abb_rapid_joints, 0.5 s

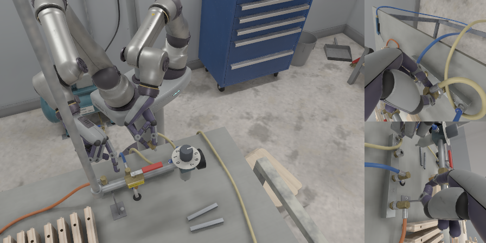R joints 26 -8 111 7 24 -79, 388 -518 1047, 27 -46 -85, 88 48 2, 0, tips 36 86 104, 29 124 133, 6 28 83, -11 24 77. L joints -62 55 65 -9 39 -76, 432 -337 1025, 69 -12 -71, 49 80 34, 0, tips 16 -38 137, 24 -65 138, 5 -32 79, -11 -27 70. Camera 891 -684 1754, -46 49 -74, 72 69 2
T_ROB_R: MoveAbsJ [25.6,-7.8,111.0,7.1,24.0,-79.1], vmax, fine, tool0;
T_ROB_R: g_MoveTo 0.0;
T_ROB_R: Set_thumb [36.4,85.6,104.0];
T_ROB_R: Set_index [29.4,124.0,132.6];
T_ROB_R: Set_middle [5.5,27.9,83.5];
T_ROB_R: Set_ring [-10.5,24.2,77.1];
T_ROB_L: MoveAbsJ [-62.5,54.9,64.6,-8.8,39.3,-76.2], vmax, fine, tool0;
T_ROB_L: g_MoveTo 0.0;
T_ROB_L: Set_thumb [16.5,-38.4,137.3];
T_ROB_L: Set_index [23.7,-65.3,138.3];
T_ROB_L: Set_middle [5.5,-32.5,79.4];
T_ROB_L: Set_ring [-11.0,-27.5,70.3];

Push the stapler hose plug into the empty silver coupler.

T_ROB_R: MoveAbsJ [25.6,-7.7,111.0,7.2,24.1,-79.2], vmax, fine, tool0;
T_ROB_R: Set_thumb [36.4,85.7,104.5];
T_ROB_R: Set_index [29.8,124.6,132.1];
T_ROB_R: Set_middle [5.5,27.9,83.3];
T_ROB_R: Set_ring [-10.5,24.2,76.9];
T_ROB_L: MoveAbsJ [-57.3,59.5,51.9,8.4,43.0,-75.3], vmax, fine, tool0;
T_ROB_L: Set_thumb [20.4,-50.9,133.5];
T_ROB_L: Set_index [22.7,-52.6,133.6];
T_ROB_L: Set_middle [5.5,-32.2,78.2];
T_ROB_L: Set_ring [-11.0,-27.4,70.3];
